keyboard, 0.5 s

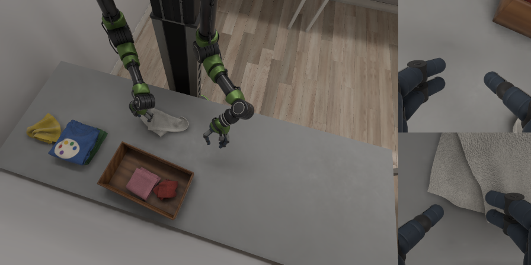R -317 996 456, 0 100 0, 95 0 -31, 45, tips 0 -32 145, 12 30 146, -12 31 146. L 83 868 258, -12 91 -41, -99 -7 13, 42, tips 0 30 146, 12 -29 146, -12 -29 147. Base. Camera 1835, 1 94 34, 100 -1 0

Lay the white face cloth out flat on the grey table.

R> a1 f18 w6 k1 e6 l1
